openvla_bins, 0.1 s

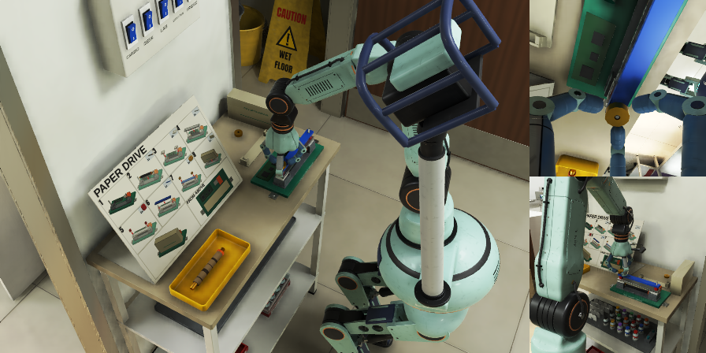R 48 -28 1671, 1 69 72, 79 44 -43, 37, tips 0 -27 132, 23 13 132, -22 13 132. Base. Camera 1272, 0 -69 -72

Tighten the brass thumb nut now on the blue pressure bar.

128 128 128 128 128 128 66 128 128 128 128 128 128 128 128 128 128 128 128
